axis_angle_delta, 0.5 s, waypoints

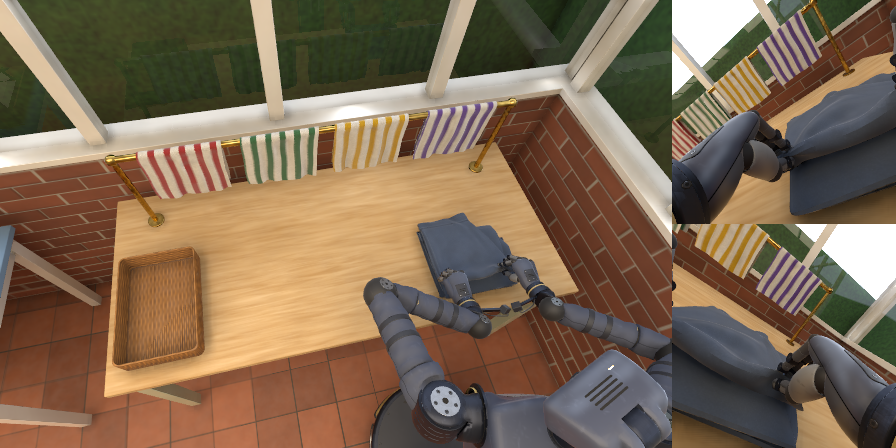R 570 -96 78, 50 22 -84, 81 22 54, 2, tips 17 35 124, 22 52 126, 3 52 126, -13 48 122, -27 49 109. L 510 89 78, 53 11 -84, -79 -29 -54, 2, tips 14 -33 124, 21 -50 126, 1 -51 127, -13 -49 122, -27 -49 110. Base. Camera -6 474 1273, 50 2 -87, 9 -100 3

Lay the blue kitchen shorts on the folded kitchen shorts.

right position: -1.6 -0.3 -0.8; gripper: 0.0; thumb: 0.3 3.7 -1.9; index: -0.3 -2.5 -1.2; middle: 0.1 -1.1 -0.6; ring: 0.0 0.0 -0.1; little: 0.0 0.1 0.0
left position: -1.5 -0.3 -0.8; rotation: -0.08 0.68 0.73 0.1; gripper: 0.0; thumb: 0.6 -3.8 -1.9; index: -0.3 2.3 -1.1; middle: 0.4 1.3 -0.7; ring: 0.1 0.1 -0.1; little: 0.0 0.0 0.0
base: 0.0 0.0 0.0
